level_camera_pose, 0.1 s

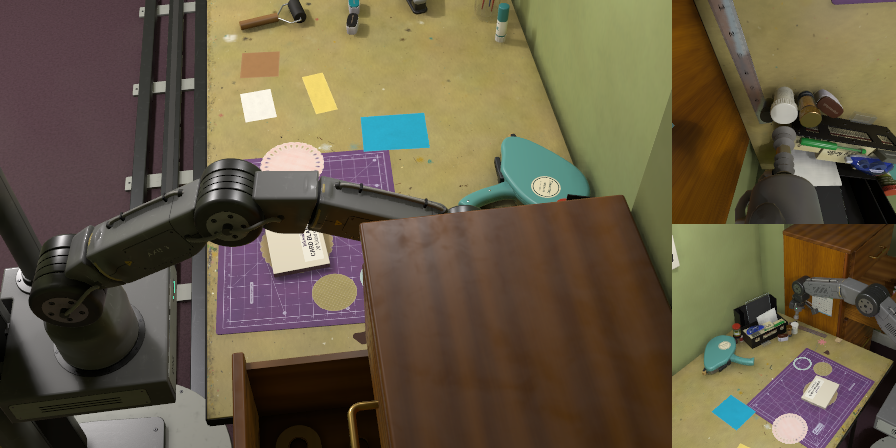R 176 1200 795, 18 98 0, -25 5 97, 40. Base. Camera 1301, -4 77 64, 100 5 0
R544800449518598500475505597040 B500500500

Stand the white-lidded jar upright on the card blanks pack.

R545804449505600500474501597040
